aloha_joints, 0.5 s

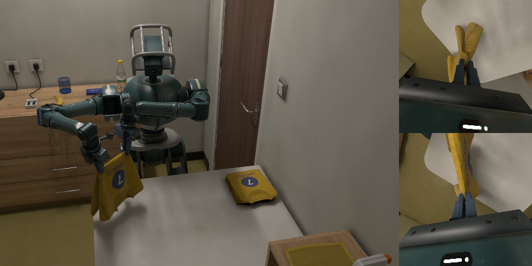R joints 107 58 -96 95 -67 100 -95, 440 -284 1070, -15 15 -98, 72 69 -1, 4. L joints 105 -10 -84 90 -85 88 56, 334 -169 1074, 15 -13 -98, 71 71 2, 7. Torso joints 400. Base. Camera 1855 -247 2077, -83 22 -51, 24 97 3
[1.829, -0.176, -1.459, 1.565, -1.491, 1.538, 0.972, 0.06, 1.876, 1.008, -1.673, 1.657, -1.175, 1.739, -1.649, 0.03, 0.400, 0.000, 0.000, 0.000]

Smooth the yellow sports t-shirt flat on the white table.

[1.829, -0.131, -1.475, 1.581, -1.514, 1.538, 0.898, 0.06, 1.867, 0.975, -1.667, 1.635, -1.186, 1.701, -1.603, 0.01, 0.400, 0.000, 0.000, 0.000]
